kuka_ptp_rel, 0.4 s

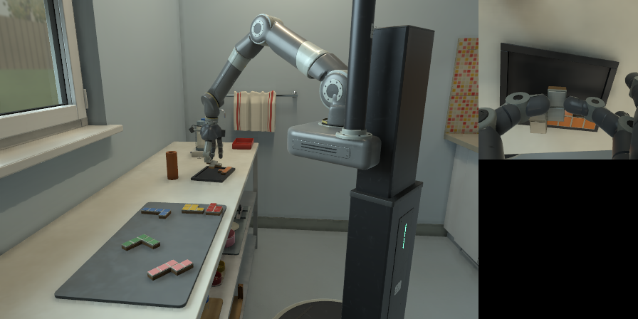R joints 4 53 7 85 -19 42 49, 714 11 72, 10 1 -99, 59 -81 5, 16, tips 0 -22 159, 30 96 176, 0 17 161, -30 95 176. Torso joints 808. Camera -468 965 479, 69 -67 -26, -70 -72 -1

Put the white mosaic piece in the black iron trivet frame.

PTP_REL {A1 0.20, A2 7.32, A3 -1.39, A4 -11.79, A5 -0.40, A6 10.88, A7 -1.48}
GRIP(1.0)
